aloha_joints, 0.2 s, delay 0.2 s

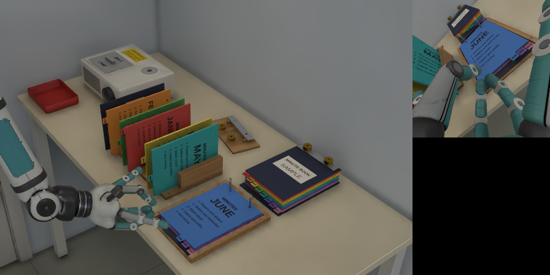R joints 62 65 92 127 53 20, 529 -549 841, 88 -30 -36, -34 12 -93, 12, tips 0 -13 146, 106 -34 135, 8 12 147, -9 12 147, -103 -33 138. Torso joints 708. Base. Camera -52 -1415 1756, 54 62 -57, 76 -65 1
[1.089, 1.137, 1.598, 2.213, 0.932, 0.350, 0.08, 0.000, -0.013, 0.146, 0.106, -0.034, 0.135, 0.008, 0.012, 0.147, -0.009, 0.012, 0.147, -0.103, -0.033, 0.138, 0.708, 0.000, 0.000, 0.000]

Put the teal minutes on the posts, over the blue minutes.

[1.093, 1.094, 1.640, 2.111, 0.943, 0.699, 0.08, 0.000, -0.014, 0.146, 0.113, -0.037, 0.129, 0.008, 0.011, 0.147, -0.009, 0.012, 0.147, -0.114, -0.037, 0.128, 0.708, 0.000, 0.000, 0.000]
